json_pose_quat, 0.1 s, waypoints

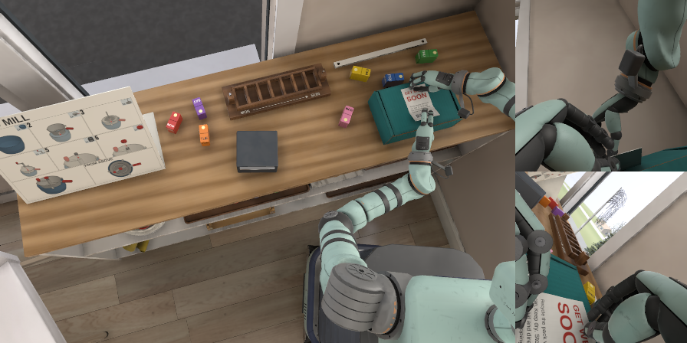R 646 -5 95, 14 32 -94, 37 86 34, 2, tips 13 33 104, 18 47 105, 4 47 105. L 556 -40 101, 89 -27 -36, -44 -33 -84, 10, tips 11 -26 103, 17 -47 105, 3 -49 104. Base. Camera 87 424 1172, 24 2 -97, 7 -100 0
{"right": {"position": [0.646, -0.005, 0.095], "rotation": [0.036, 0.199, 0.964, 0.171], "gripper": 0.002, "thumb": [0.013, 0.033, 0.104], "index": [0.018, 0.047, 0.105], "middle": [0.004, 0.047, 0.105]}, "left": {"position": [0.556, -0.040, 0.101], "rotation": [0.227, -0.629, 0.534, -0.517], "gripper": 0.010, "thumb": [0.011, -0.026, 0.103], "index": [0.017, -0.047, 0.105], "middle": [0.003, -0.049, 0.104]}, "base": [0.000, 0.000, 0.000]}

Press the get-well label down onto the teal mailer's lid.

{"right": {"position": [0.645, -0.005, 0.093], "rotation": [0.038, 0.204, 0.964, 0.169], "gripper": 0.005, "thumb": [0.013, 0.030, 0.105]}, "left": {"position": [0.555, -0.040, 0.101], "gripper": 0.009, "thumb": [0.014, -0.026, 0.103], "middle": [0.003, -0.050, 0.104]}, "base": [0.000, -0.001, -0.001]}
